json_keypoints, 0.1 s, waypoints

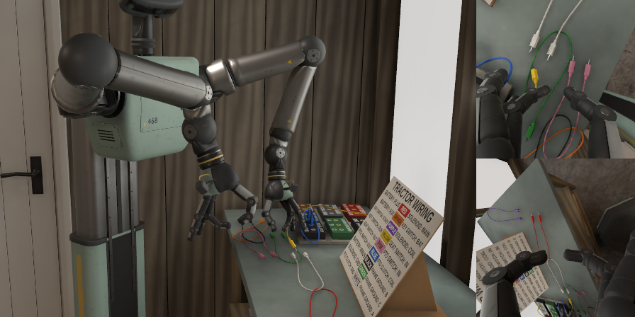R 456 -130 237, 36 10 -93, -88 -28 -38, 22, tips 0 -21 129, 23 103 129, 0 19 130, -23 102 129. L 297 346 78, 24 -27 -93, -47 -87 13, 20, tips 0 21 145, 23 -77 145, 0 -16 146, -23 -64 147. Base. Camera 1089 -1051 606, -55 81 -19, 82 57 1
{"right": {"points": [412.1, -142.4, 348.2, 474.2, -124.4, 245.0, 437.6, -136.1, 229.2], "thumb": [0.0, -20.7, 128.8], "index": [23.0, 102.6, 129.1], "middle": [0.0, 18.5, 130.3], "ring": [-23.0, 102.4, 129.0]}, "left": {"points": [267.7, 378.4, 190.4, 287.3, 328.9, 81.0, 305.9, 363.7, 75.8], "thumb": [0.0, 21.3, 144.9], "index": [23.0, -77.0, 145.1], "middle": [0.0, -16.1, 146.5], "ring": [-23.0, -64.3, 146.8]}, "base": [0.0, 0.0, 0.000]}

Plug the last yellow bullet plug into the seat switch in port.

{"right": {"points": [414.0, -144.4, 348.0, 475.1, -124.9, 244.4, 438.0, -136.5, 228.8], "thumb": [0.0, -21.2, 128.9], "index": [23.0, 102.2, 128.6], "middle": [0.0, 18.9, 131.2], "ring": [-23.0, 102.5, 128.9]}, "left": {"points": [269.2, 377.8, 191.1, 288.2, 328.4, 81.5, 306.9, 363.5, 76.3], "thumb": [0.0, 21.2, 144.9], "index": [23.0, -77.1, 145.0], "middle": [0.0, -16.2, 146.4], "ring": [-23.0, -64.4, 146.9]}, "base": [0.1, 0.0, 0.000]}
